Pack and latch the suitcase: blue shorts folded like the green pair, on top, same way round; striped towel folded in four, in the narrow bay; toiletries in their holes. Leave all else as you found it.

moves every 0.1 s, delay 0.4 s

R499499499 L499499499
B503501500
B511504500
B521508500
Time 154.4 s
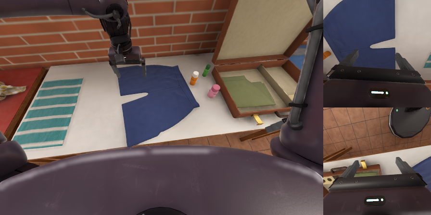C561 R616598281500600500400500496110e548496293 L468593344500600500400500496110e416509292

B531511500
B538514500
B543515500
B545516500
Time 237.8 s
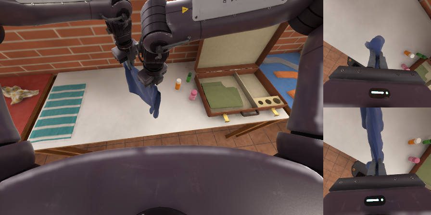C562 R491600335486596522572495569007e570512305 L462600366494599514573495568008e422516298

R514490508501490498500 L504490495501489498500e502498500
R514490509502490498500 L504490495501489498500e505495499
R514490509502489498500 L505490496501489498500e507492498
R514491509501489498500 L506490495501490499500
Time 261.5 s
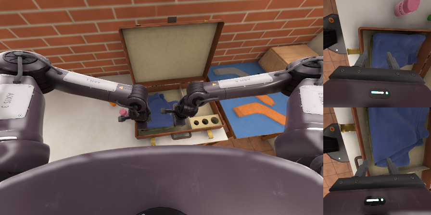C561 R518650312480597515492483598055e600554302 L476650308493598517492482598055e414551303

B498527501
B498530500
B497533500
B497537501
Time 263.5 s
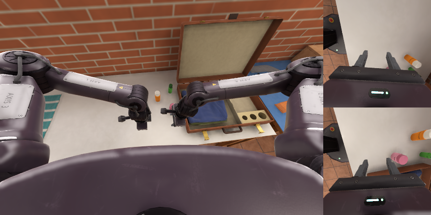C561 R518650312480597515492483598055e600554302 L476650308493598517492482598055e415551303

B494570501
B494570502
B494571502
B494571502
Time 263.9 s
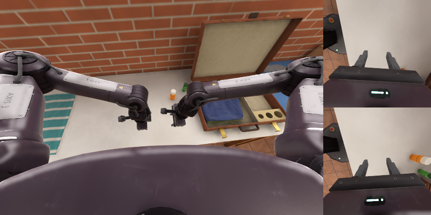C561 R518650312480597515492483598055e600554302 L476650308493598517492482598055e415551303

B494570501
B494570501
B494569501
B495569501
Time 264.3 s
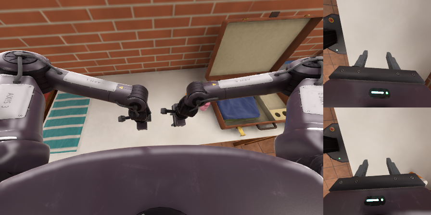C561 R518650312480597515492483598055e597554301 L476650308493598517492482598055e411551303

B495567502
B495567502
B494565501
B494564501
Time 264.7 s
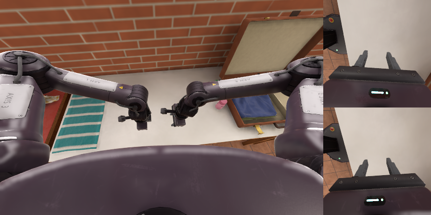C561 R518650312480597515492483598055e597554301 L476650308493598517492482598055e411551303

B495562501
B495560501
B495558501
B495556501
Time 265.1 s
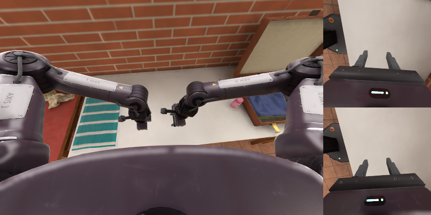C562 R518650311480597515492483598055e597554301 L476650308493598517491482598055e412551302

B496554501
B496552501
B496549501
B496546501
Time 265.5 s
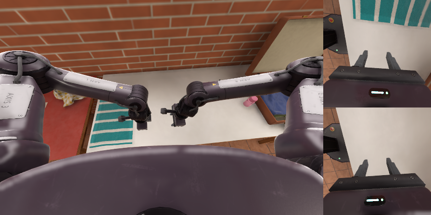C561 R518650312480597515492483598055e598554301 L476650308493598517492482598055e412551303

B497543501
B497540501
B497537501
B497534501
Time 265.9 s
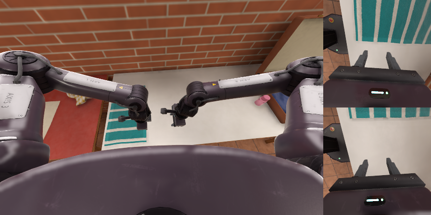C561 R518650312480597515492483598055e599554301 L477650308494598517491482598055e413551303

B497531500
B498527500
B498524501
B498520501
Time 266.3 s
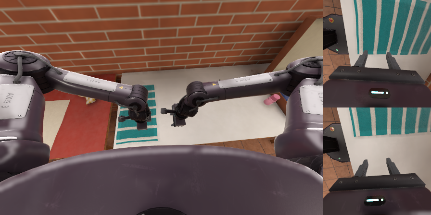C561 R518650312480597515492483598055e601554302 L476650308494598517492482598055e415551303

B499517500
B499513500
B499509500
B499506500
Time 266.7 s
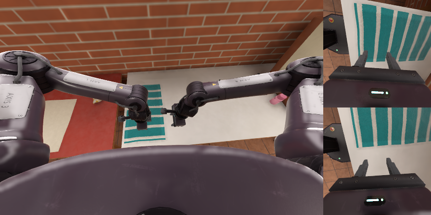C561 R518650312480597515492483598055e601554302 L477650308494598517492482598055e415551303

hold
hold
hold
R499499499500503500500 L499498506500504500500
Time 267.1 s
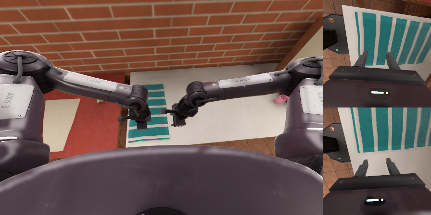C561 R518650312480597515492483598055e601554302 L477650308494598517491482598055e416551303

R497498499499507499503 L496497514500508501500
R495498499499512499500 L494496522500511501500
R493498499498515499500 L493495528499515502503
R493497499498516498500 L493494531499517502500
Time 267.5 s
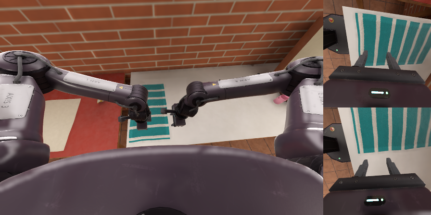C561 R518650312480597515492483598055e601554302 L476650308493598517492482598055e415551303

R493496499498516498500 L494494531500517502500
R492497499498516498500 L495494530500516502500
R491497499498516498500 L496495530500516502500e503489501
R490496498499516499500 L496495530500517501500e503489501
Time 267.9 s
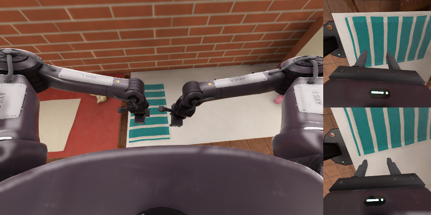C561 R516650312483597516508485599058e597555304 L474649317494598517509483598055e412549302

R490496498499516499504 L496494530499517502503e505493502
R490496498498516498500e476494509 L497494530499517502500
R489496498498516498505e474486510 L499495529500517502500
R489496498498516499500e477485508 L499496529501516502500
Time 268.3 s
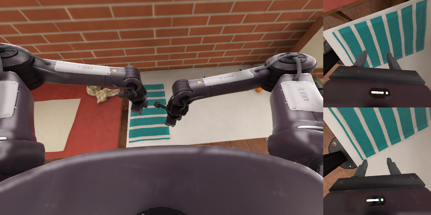C561 R513648312490598516531488594058e588555308 L472646331496598518533485593058e412545301

R488496497498516500506e478486506 L499495529501516503500
R487496498499516501500e479487505 L500495529501516504500
R486495499500516502500e481488503 L501495529502516504503
R486495498500517503500e485493502 L500495529503515504500
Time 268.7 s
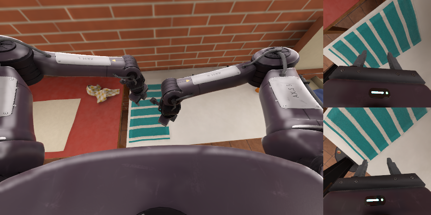C561 R508647311497599515553489584058e578553312 L471645345498598517557487581061e414542302

R484494497500517503500e483495502 L500495530504515504505
R483494498500516502500e480491501 L501496529503515504500
R483494498500516502504e480490501 L502496528503515504506
R482494497500517503500e481494500 L502495528503515504500
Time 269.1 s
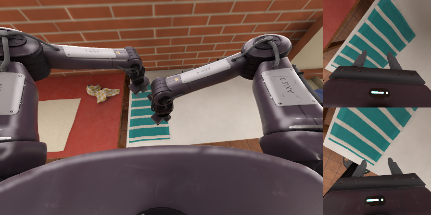C562 R502645311499599514572491569064e569547314 L470643358497598519575490565061e420540305

R481494498500517503505 L503495529503515504500
R481495497500516502500e481497499 L503497528503515504500
R481493498500516502506e479491498 L504495528504515504500
R482494498500515502500e482496498 L504496524503514504503
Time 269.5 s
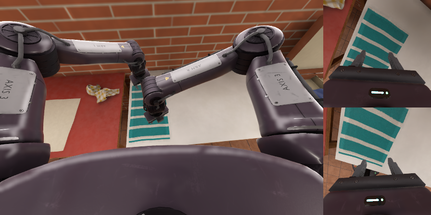C562 R495643310499599514587494548064e561544315 L471642371496597524589492546067e428539307

R484495497500513502500e488500499 L503496521502512503500e518514503
R488496497500509502500e491500499 L503497516502509502500
R491497498500506501500e491495498 L502499510502506502500
R496498499500504501500e496498499 L503498504
